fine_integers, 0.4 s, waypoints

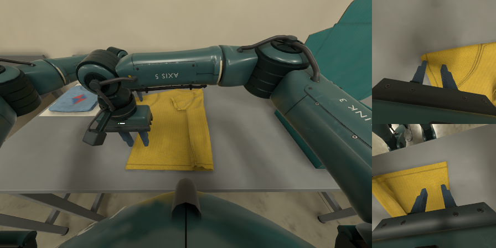R 341 140 76, 5 -1 -100, -1 100 -2, 35. L 652 246 16, 20 0 -98, 0 -100 0, 35. Base. Head 0 45. Camera 110 0 381, 71 0 -71, 0 -100 0
34057,14020,7619,-226,30962,-234,3519,65234,24627,1607,31228,10,3227,3545,0,0,0,-6,7870

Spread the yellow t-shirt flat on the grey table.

30258,15949,2744,-243,31168,-212,3519,65251,24642,1519,31224,10,3226,3553,-8,-7,1,-13,7868
